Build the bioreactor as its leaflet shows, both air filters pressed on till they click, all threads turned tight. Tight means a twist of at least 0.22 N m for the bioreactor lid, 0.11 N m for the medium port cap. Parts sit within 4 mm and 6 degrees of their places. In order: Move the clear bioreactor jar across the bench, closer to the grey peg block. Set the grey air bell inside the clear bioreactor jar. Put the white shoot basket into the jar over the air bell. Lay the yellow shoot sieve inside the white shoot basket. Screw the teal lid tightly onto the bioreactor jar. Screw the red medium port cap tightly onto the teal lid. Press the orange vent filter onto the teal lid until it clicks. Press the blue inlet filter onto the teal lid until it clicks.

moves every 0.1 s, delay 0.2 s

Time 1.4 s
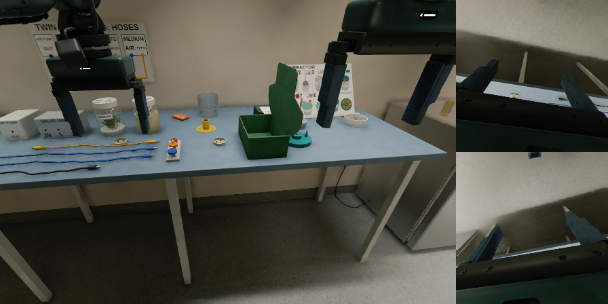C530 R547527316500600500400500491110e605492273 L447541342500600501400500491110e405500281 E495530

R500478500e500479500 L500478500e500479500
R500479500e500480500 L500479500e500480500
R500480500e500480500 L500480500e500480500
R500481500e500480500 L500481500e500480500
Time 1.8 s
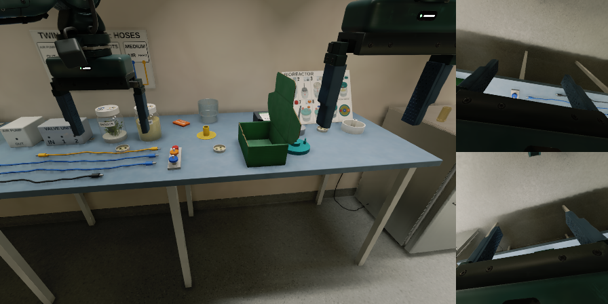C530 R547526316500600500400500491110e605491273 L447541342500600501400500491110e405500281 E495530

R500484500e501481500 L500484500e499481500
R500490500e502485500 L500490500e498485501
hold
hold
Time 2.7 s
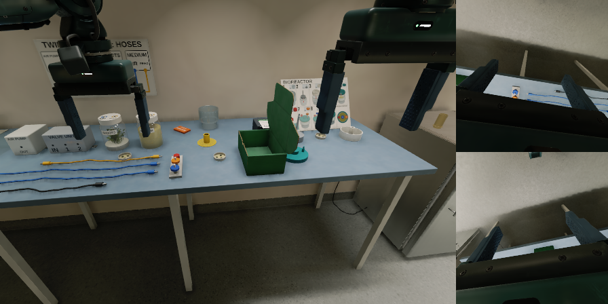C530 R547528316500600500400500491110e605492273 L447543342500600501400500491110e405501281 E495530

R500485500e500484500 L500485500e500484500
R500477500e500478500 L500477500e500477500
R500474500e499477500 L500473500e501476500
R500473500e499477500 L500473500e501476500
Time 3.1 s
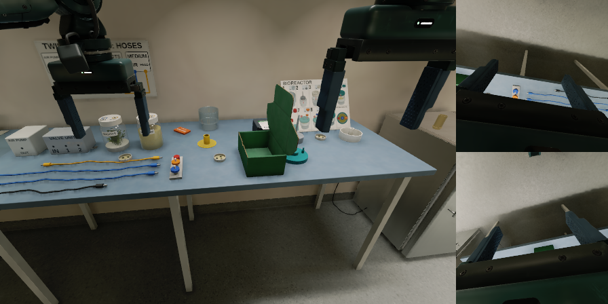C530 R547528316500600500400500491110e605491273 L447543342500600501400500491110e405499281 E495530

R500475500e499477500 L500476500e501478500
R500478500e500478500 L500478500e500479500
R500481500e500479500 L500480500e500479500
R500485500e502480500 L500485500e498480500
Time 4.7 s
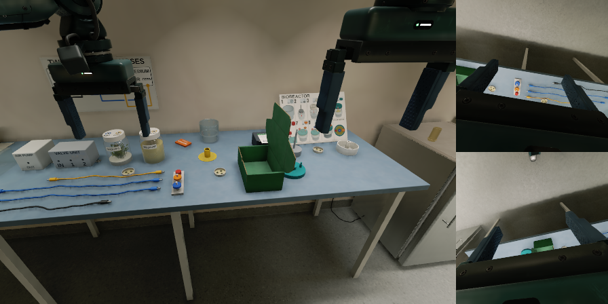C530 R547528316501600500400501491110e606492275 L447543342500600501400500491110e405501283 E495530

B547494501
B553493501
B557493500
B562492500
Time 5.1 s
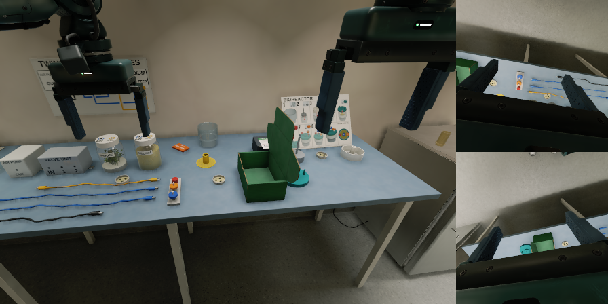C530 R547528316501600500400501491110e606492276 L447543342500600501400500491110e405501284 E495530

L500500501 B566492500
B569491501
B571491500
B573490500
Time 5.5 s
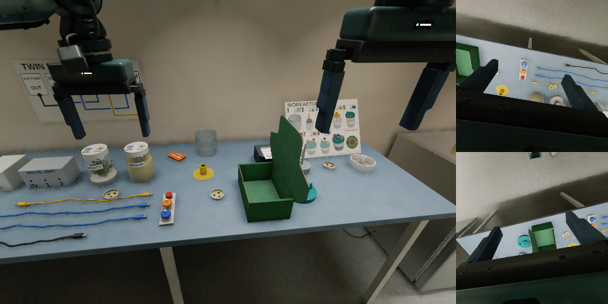C530 R547528316500600500400500491110e606492277 L447543342500600501400500491110e405501285 E495530

B574490500
B576490501
B574491501
B572491501
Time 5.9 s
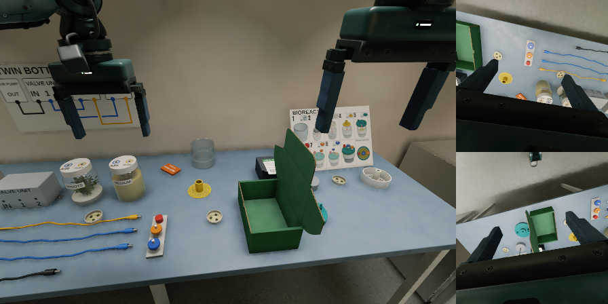C530 R547528316501600500400501491110e605492278 L447543342500600501400500491110e405501285 E495530

B569491500
B567492500
B562492500
B558493501
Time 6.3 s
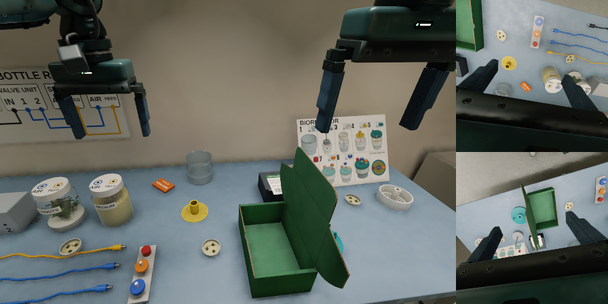C530 R547528316501600500400501491110e605492277 L447543342500600501400500491110e405501284 E495530

B552493500
B547494500
B540495500
B534496501
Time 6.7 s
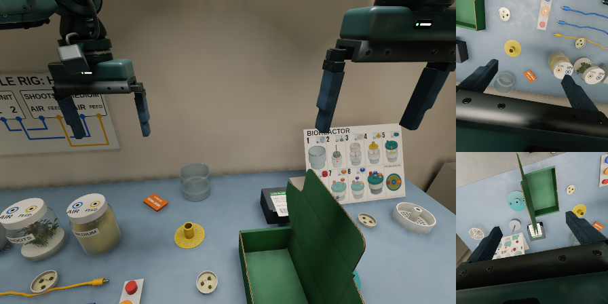C530 R547528316501600500400501491110e606492275 L447543342500600501400500491110e405501283 E495530

B526497500
B519497500
B511498500
hold
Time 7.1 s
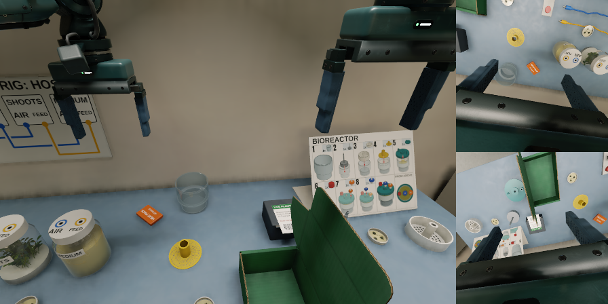C530 R547528316501600500400501491110e606492274 L447543342500600501400500491110e405501281 E495530

hold
hold
hold
hold
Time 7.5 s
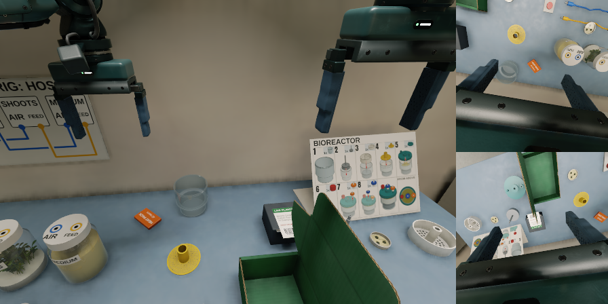C530 R547528316501600500400501491110e605492273 L447543342500600501400500491110e405501281 E495530

hold
hold
hold
E505512
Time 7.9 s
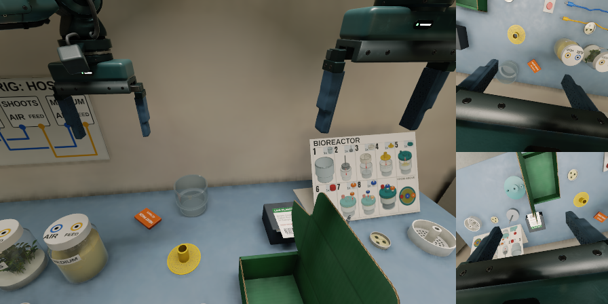C530 R547528316501600500400501491110e605492273 L447543342500600501400500491110e405501281 E495530

E516538
E528567
E536586
E534583
E524558
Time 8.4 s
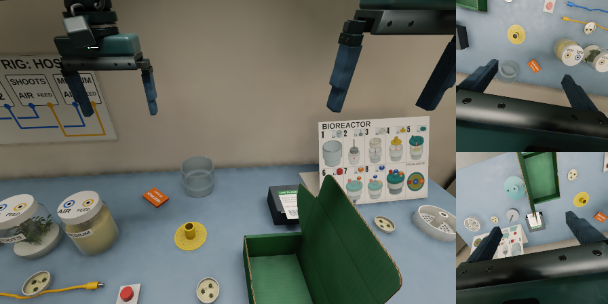C539 R552525314501600500400500497110e608489267 L454540347500600501400500498110e409498289 E499540

hold
hold
hold
hold
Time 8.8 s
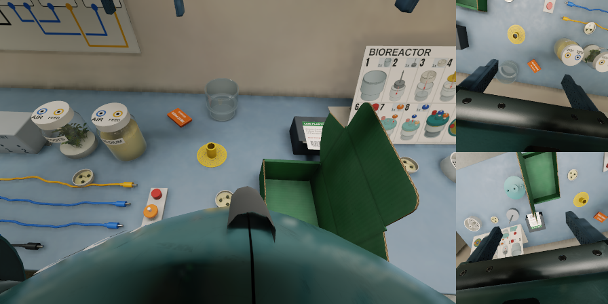C554 R560521312500600500400500507110e611484259 L466535354500600501400500508110e415493301 E505554

hold
hold
L503512508502500500460
L506525517504499500460
L509538526506498501460
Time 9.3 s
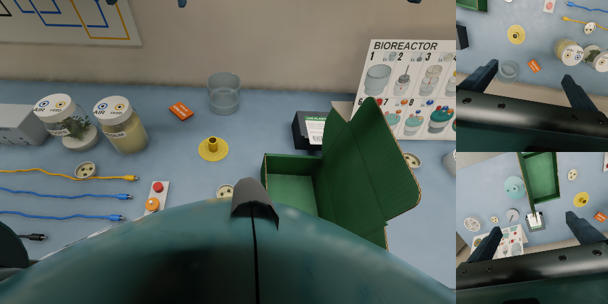C554 R561521312500600500400501508110e611484259 L467537355500600502400500508110e415494302 E505554

L510543531509497501460
L511547533512496501460e509514512
L511546533514496500467e509513511
L511546533515496500500
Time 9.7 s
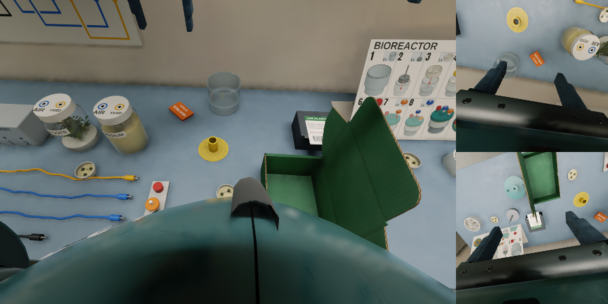C554 R561521312501600500400501508110e611484259 L471554367498599514400498503074e419500307 E505554

L510546534516496500500
L511545534516496500500
L511545534516496500500
L511545534516496500500
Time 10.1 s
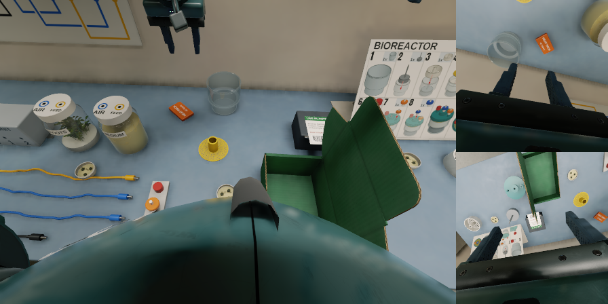C554 R561521312501600500400501508110e611484259 L475573382496594534400497497050e424507312 E505554

L511545534515496499500
L511546534514496499500e521536514
L510544532512497499500
L509539528509498499500
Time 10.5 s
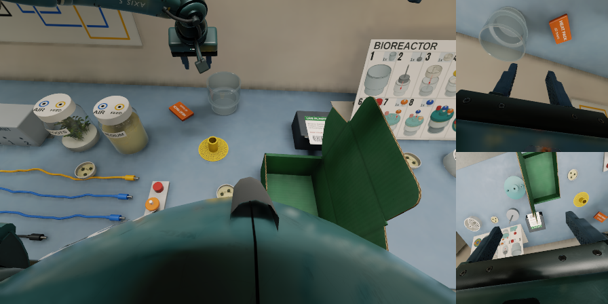C554 R561521312501600500400501508110e611484259 L479591396494585552400498491050e432518318 E505554

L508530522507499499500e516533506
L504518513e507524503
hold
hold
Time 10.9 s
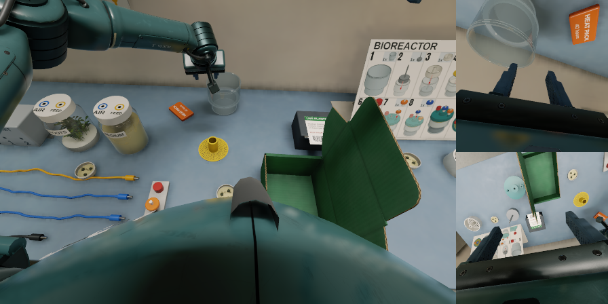C554 R561521312501600500400501508110e611484259 L482605405494580560401500489050e439532321 E505554

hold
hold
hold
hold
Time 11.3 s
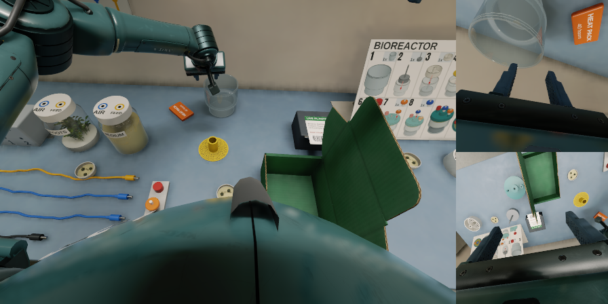C554 R561521312500600500400500508110e611484259 L482604405494580560401500489050e439532321 E505554

hold
L510500493497505501500
L521500486495511501500
L531499479492519501500
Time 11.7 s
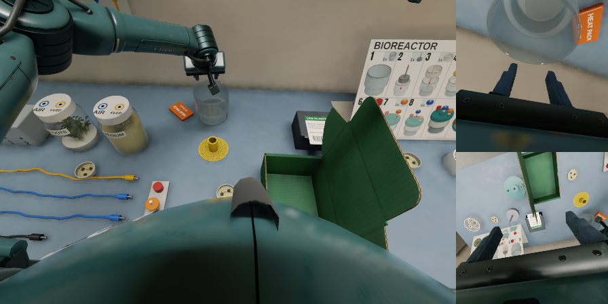C554 R561521312501600500400501508110e611484259 L483605404495580559400500492050e439532321 E505554

L533500476491523501500
L531500478492521500500
L526500482494516499500
L516500489497509499500
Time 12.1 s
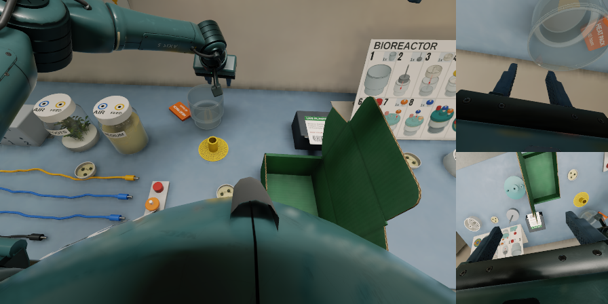C554 R561521312501600500400501508110e611484259 L496604395509587549402499520050e439531321 E505554

hold
hold
L499500500500500500500
L498500499
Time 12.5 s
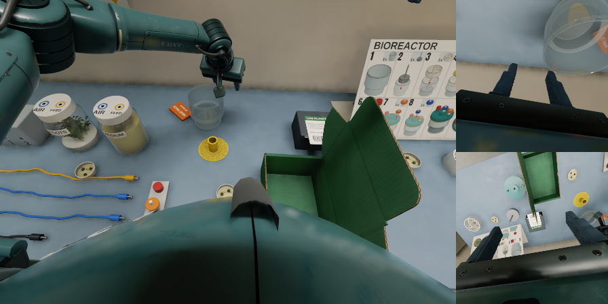C554 R561521312501600500400501508110e611484259 L500604392514588546404500528050e439531321 E505554

L493500492
L488502486
L488510487
L491520493
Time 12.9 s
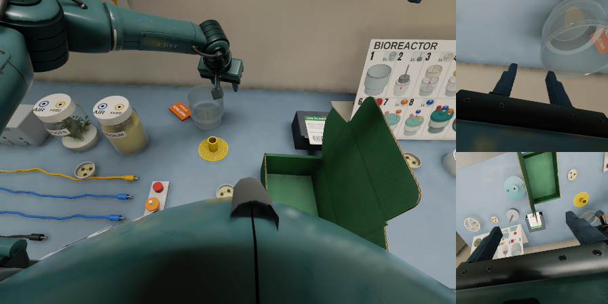C554 R561521312500600500400500508110e611484259 L498605389514588546404500528050e435530321 E505554

L496528499
L501529504
L502523505
L501515504500500500460
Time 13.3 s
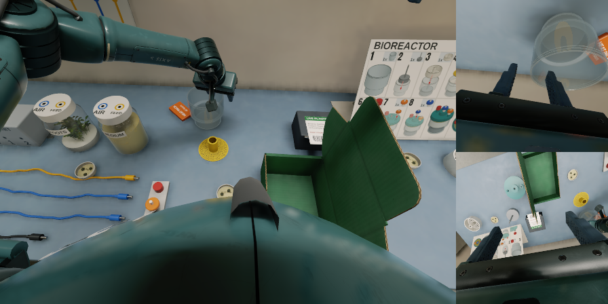C554 R561521312500600500400500508110e611484259 L496615388514588546404500528050e435535321 E505554

L501508502500500500460
L500503501500500500460
L500500500500500500462
hold
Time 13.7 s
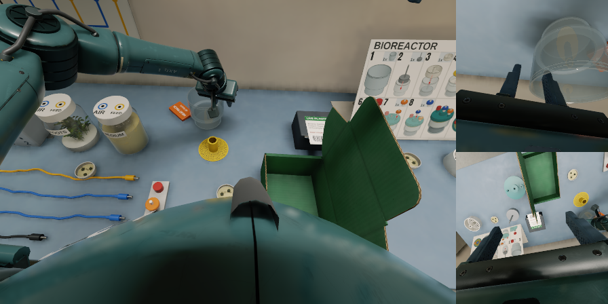C554 R561521312500600500400501508110e611484259 L496619390514588546404500528029e437538321 E505554

hold
hold
hold
L500498500
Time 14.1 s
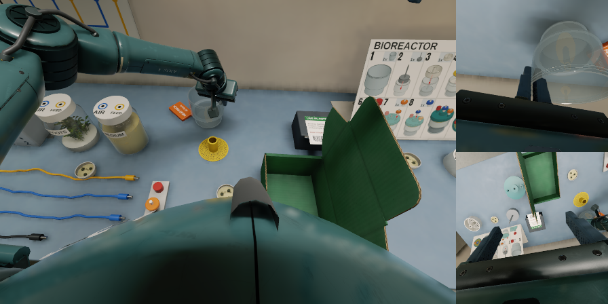C554 R561521312500600500400501508110e611484259 L496619390514588546404500528004e437538321 E505554

L500488500
L500474499
L499462495499496500500
L499456489497491500500
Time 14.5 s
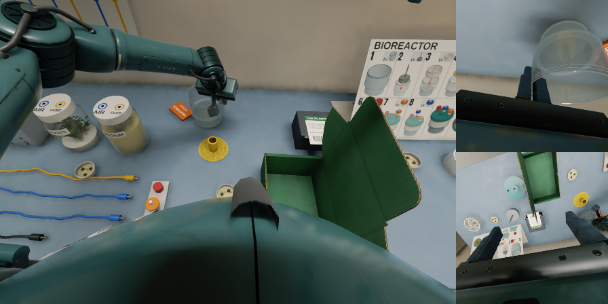C554 R561521312500600500400501508110e611484259 L496614389514588546404501528004e436535321 E505554

L498460480496487500500
L498469470495484500500e495470495
L497484457494480500500e497474495
L496493448494476500500
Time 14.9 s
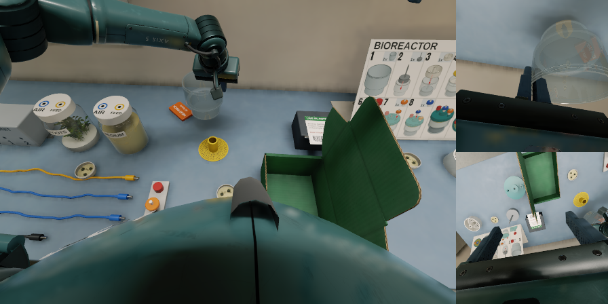C554 R561521312500600500400501508110e611484259 L496599381507590543401503511004e433524319 E505554

L496499443495473500500
L496500442495471501500
L496501441496469502500
L496501441497469503500
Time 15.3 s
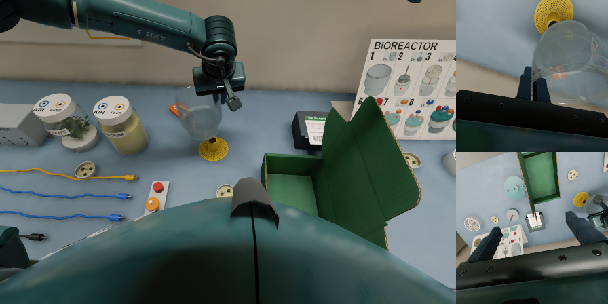C554 R561521312500600500400501508110e611484259 L494597359493593536404503474004e433516318 E505554

L496500440498469503500e518489499
L495500440499469504500e521490499
L495499440501470505500e523492499
L496501440502471505500e526496499
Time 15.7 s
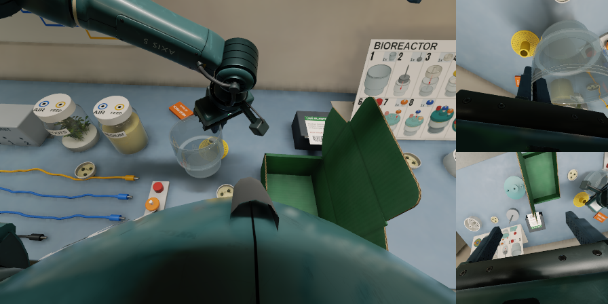C554 R561521312501600500400501508110e611484259 L493597335476593526424499435004e439512317 E505554

L497505446503474505500
L497513453503476505500
L497528464503479505500
L498540474503482504500
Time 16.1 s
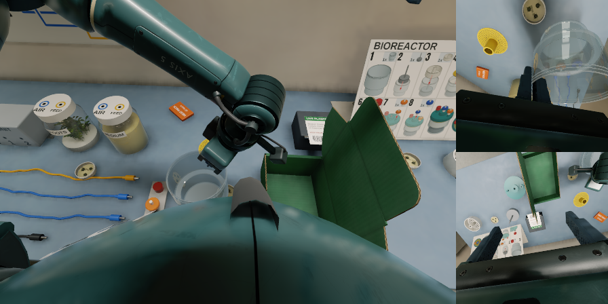C554 R561521312501600500400501508110e611484259 L491600312461590518454498411004e450512318 E505554

L499540485502489503500
L500534492501494501500
L500524497
L500515498500499500500
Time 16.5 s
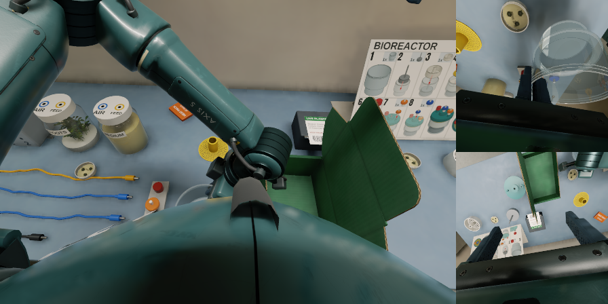C554 R561521312501600500400501508110e611484259 L491615305454588514471500404004e459523319 E505554

L500507500
hold
L500499500
hold
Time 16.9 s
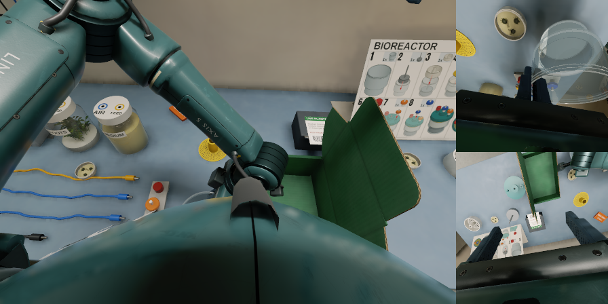C554 R561521312501600500400501508110e611484259 L491620305454588514472501404004e461526319 E505554

hold
hold
L500500500499500500536
hold
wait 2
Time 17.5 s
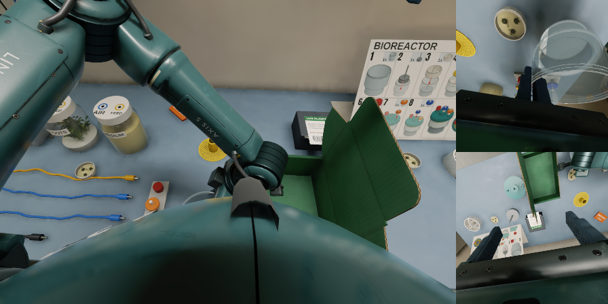C554 R561521312500600500400500508110e611484259 L491619305454588513472500404013e460526319 E505554

hold
hold
R505506500500503500460 L500493500
R515516500499507499460 L500479500
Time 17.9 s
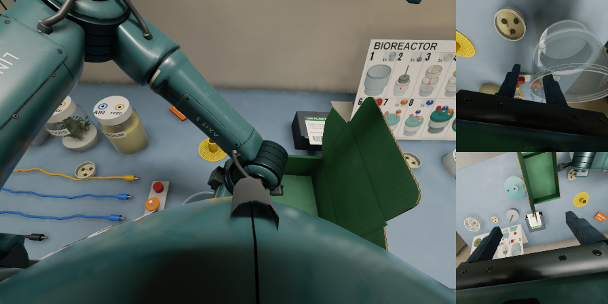C554 R561521312500600500400500508110e611484259 L491619305454588513472500404040e460526319 E505554

R527528499498514497460 L499469501
R535536499497521496460e521523496 L497466503
R538541501497528495460e521526497 L488471508
R537542503498533493465e517525500 L476480515e472479497
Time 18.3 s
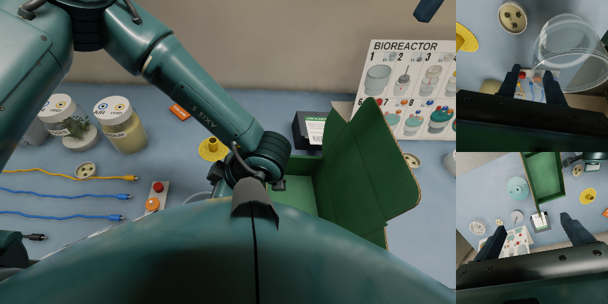C554 R568529312503600498403503522084e617491258 L490610305454588513472500404040e456519319 E505554

R534542506498536492500e513522503 L464486522
R530540508498536491500 L457489527
R527539511499536490500 L454490529
R524537513500536489500e502512513 L453490530501500501500
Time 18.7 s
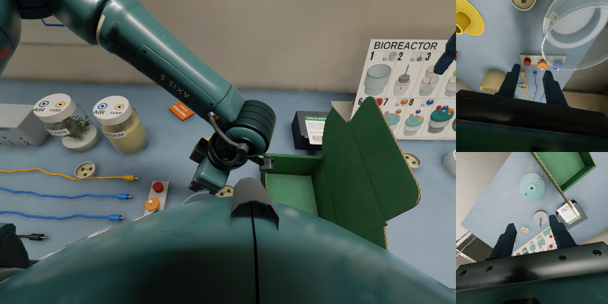C554 R583546313510599492424513564048e623499259 L479602311454588513472500404040e441511317 E505554

R522536515502536489500e500513516 L454489529
R521537517502536489500e499516519 L454489529e450499485
R519537519503535488500e496514523 L454489529e447509483
R516537521504535487500e494516526 L453490530e448516482
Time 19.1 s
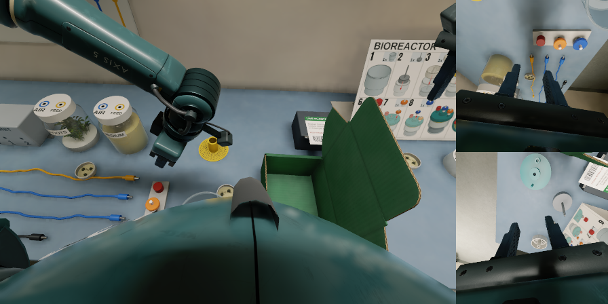C554 R593562319519597485469521593045e623505265 L460597324454588514472500404040e420508312 E505554

R514538525505534486500e489515530 L453490529e454514479
R513540529505534486500e486518534 L454490529e458516478
R511541532506532487500e482521537 L454489529e465512478
R508540535506529488500 L454490529
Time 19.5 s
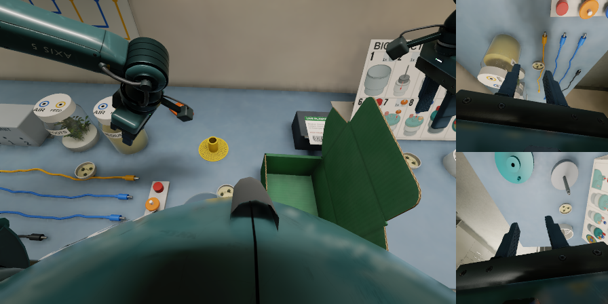C554 R600578329527594478521516596045e619512278 L440593335454588513472500404040e400514303 E505554

R506538535505523489500e475524535 L453489530
R504531531504516492500e479527529 L454489530e480510483
R502522521503510495500 L457490527e483511486
R500509510 L463492522
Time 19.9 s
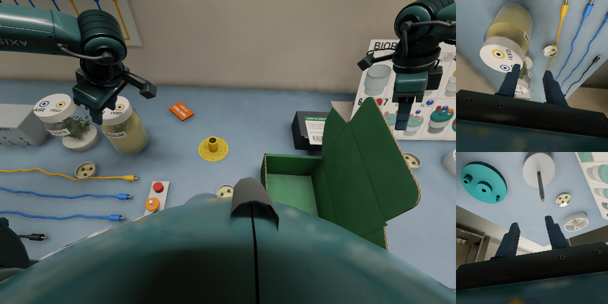C554 R603594343533590473558504582045e609522292 L421588347454588513472500404040e389518295 E505554

L475493515
R500499500 L489496507
hold
hold
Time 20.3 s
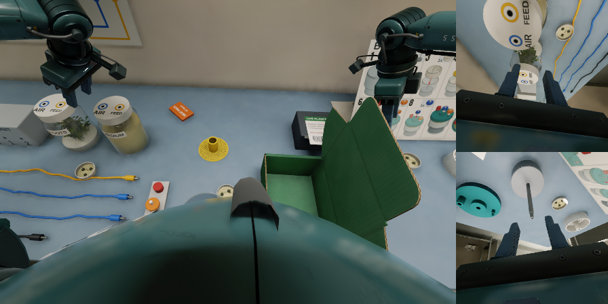C554 R603598347534590472563500578045e607524294 L407586355454588513472500404040e386520292 E505554

hold
hold
R501509498
R503518497
R505527495
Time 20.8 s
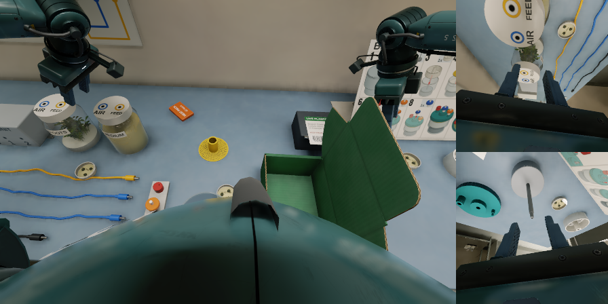C554 R603598347534590473563500578045e608525294 L407586356454588514472500404040e386520292 E505554

R505529495
R505529495
R504526497
R503521497e503515498
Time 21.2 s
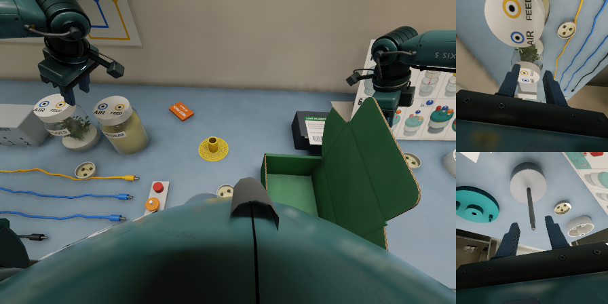C554 R605610345534590472563500578045e608530295 L407586356454588514472500404040e386520292 E505554

R502514498e503513498
R502507499e502508499
hold
hold
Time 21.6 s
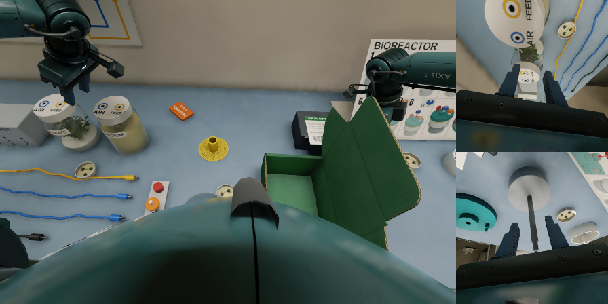C554 R606617344534590472563500578045e609535294 L407585356454588514472500404040e386520292 E505554

R500500500500500500460
R500500500500500500460
R500500500500500500462
hold
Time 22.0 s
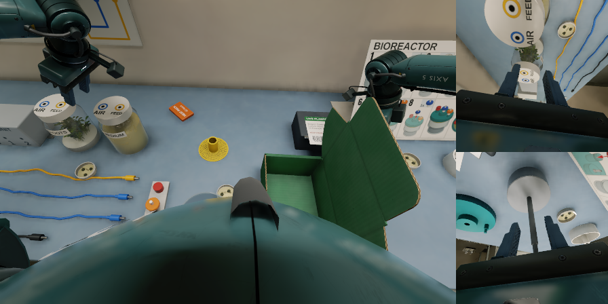C554 R606618344534590472563500578034e609535294 L407586356454588514472500404040e386520292 E505554

hold
hold
hold
hold
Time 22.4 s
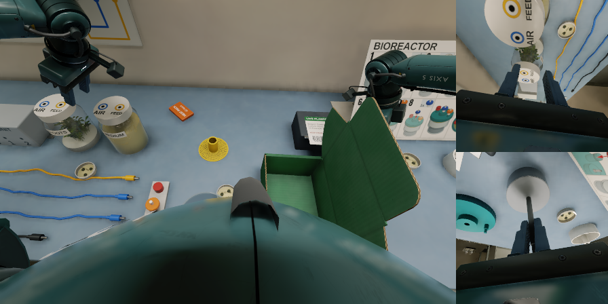C554 R606618344534590472563500578009e609535294 L407586356454588514472500404040e386520292 E505554

R500498500
R499488500
R498475501501500500500
R495461502503498500500
R492453504505497501500
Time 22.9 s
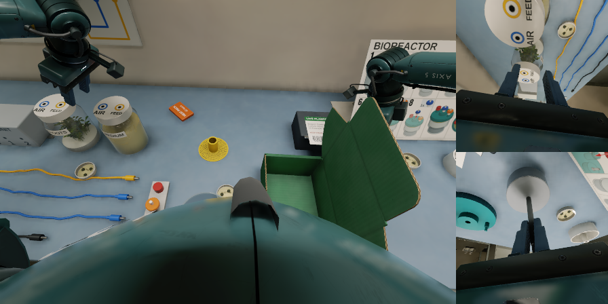C554 R606613344534590473563500578009e610533293 L407586355454588514472500404040e386520292 E505554

R489447506507496501500
R488446506507496501500
R486446507507496501500
R483445510507496501500
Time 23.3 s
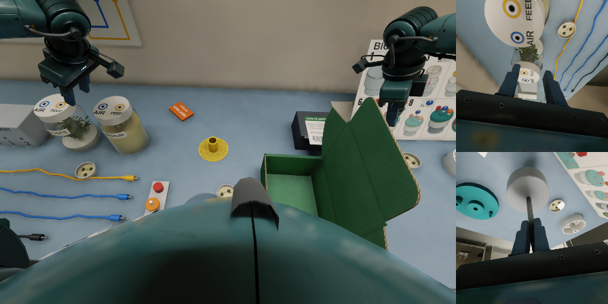C554 R602592346534592483558493581009e614523288 L407586356454588514472500404040e386520292 E505554

R479447513508496501500
R475450516508496500500e487476503
R471455519507497500500
R467457522507497500500
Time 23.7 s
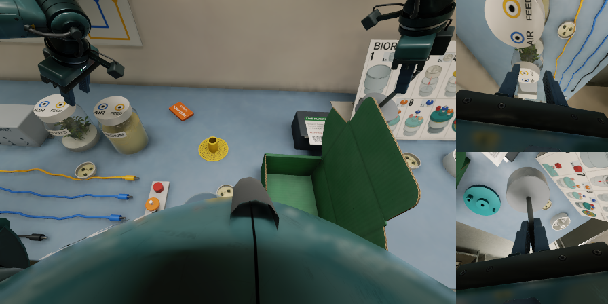C554 R593570351534594496553485583009e611513287 L407585356454588514472500404040e386520292 E505554

R463461525507497500500
R460466525506498500500
R454473521505498500500
R449479515504498500500
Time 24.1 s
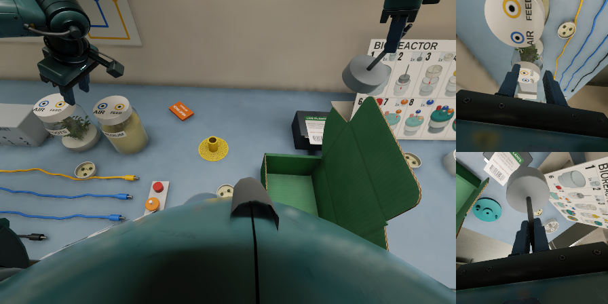C554 R578553360533594506550477583009e600506293 L407585356454588514472500404040e386520292 E505554

R447491505502498500500
R447502494499498500500
R448513484496499499500e473498510
R451520478495500499500
